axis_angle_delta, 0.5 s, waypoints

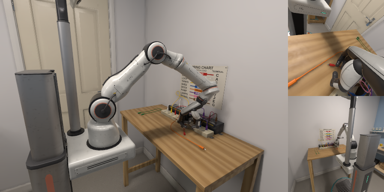R 602 -65 43, 7 -15 -99, -46 87 -17, 9, tips 24 45 154, 25 89 157, 9 62 105, -14 57 94, -30 56 84. Base. Camera -81 -642 472, 48 84 -24, 87 -50 1

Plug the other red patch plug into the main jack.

position: -0.2 2.8 -0.8; rotation: -0.43 0.50 0.75 31.6; thumb: 0.0 0.1 0.0; index: 0.0 0.0 0.0; middle: 0.0 0.0 0.0; ring: 0.0 0.0 0.0; little: 0.0 0.0 -0.1
base: 0.0 0.0 0.0
